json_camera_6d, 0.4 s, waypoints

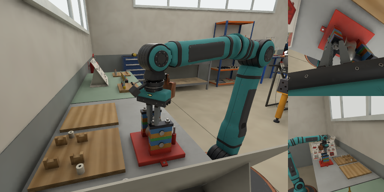R 34 90 538, 1 94 34, -83 -18 53, 16. Base. Camera 1282, -1 -94 -34
{"arm": {"position": [0.034, 0.090, 0.538], "rotation": [-0.555, 0.289, -0.780, -0.832, -0.179, 0.526], "gripper": 0.016}, "base": [0.000, 0.000, 0.000]}

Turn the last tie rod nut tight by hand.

{"arm": {"position": [0.033, 0.090, 0.539], "rotation": [-0.528, 0.296, -0.796, -0.849, -0.168, 0.500], "gripper": 0.031}, "base": [0.000, 0.000, 0.000]}
